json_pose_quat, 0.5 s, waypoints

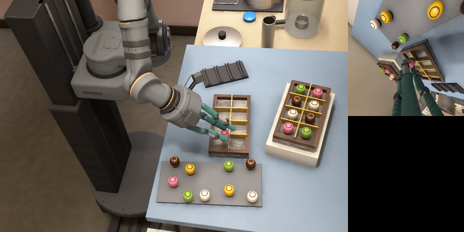R 463 -214 956, 65 14 -75, -73 -17 -66, 28. Base. Camera 571 -888 1947, -21 57 -80, 97 19 -12
{"arm": {"position": [0.463, -0.214, 0.956], "rotation": [0.274, -0.730, 0.584, -0.226], "gripper": 0.028}, "base": [0.000, 0.000, 0.000]}

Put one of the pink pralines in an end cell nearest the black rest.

{"arm": {"position": [0.480, -0.095, 0.955], "rotation": [0.315, -0.826, 0.437, -0.168], "gripper": 0.027}}
